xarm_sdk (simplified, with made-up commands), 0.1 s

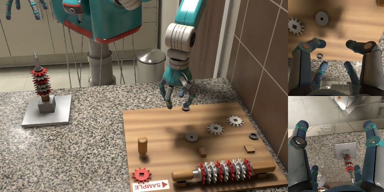R 349 60 1178, 0 0 -100, 0 100 0, 126, tips 0 -73 123, 72 0 123, 0 72 123, -72 0 123. L 202 662 1010, -1 0 -100, 98 18 0, 57, tips 0 35 123, 35 0 123, 0 -35 123, -35 0 123. Base. Camera 801 1115 1568, -57 -57 -59, -70 71 0
right.set_servo_cartesian([349.0, 60.3, 1178.2, 180.0, -0.1, 180.0])
right.set_gripper_position(850)
right.move_thumb(0.0, -72.6, 123.2)
right.move_index(72.4, 0.0, 123.3)
right.move_middle(0.0, 72.4, 123.3)
right.move_ring(-72.4, 0.0, 123.3)
left.set_servo_cartesian([202.2, 661.6, 1010.0, -179.7, -0.1, 100.5])
left.set_gripper_position(382)
left.move_thumb(0.0, 35.0, 122.6)
left.move_index(35.1, 0.0, 122.9)
left.move_middle(0.0, -35.1, 122.9)
left.move_ring(-35.3, 0.0, 122.7)
base.move(0.0, 0.0, 0.0)

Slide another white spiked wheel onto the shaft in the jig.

right.set_servo_cartesian([349.1, 60.3, 1178.2, 180.0, -0.1, 180.0])
left.set_servo_cartesian([170.4, 701.4, 994.8, -179.7, -0.1, 102.0])
left.set_gripper_position(383)
left.move_thumb(0.0, 35.1, 122.6)
left.move_index(35.2, 0.0, 122.9)
left.move_middle(0.0, -35.2, 122.8)
left.move_ring(-35.4, 0.0, 122.6)
base.move(0.1, 0.1, 0.0)
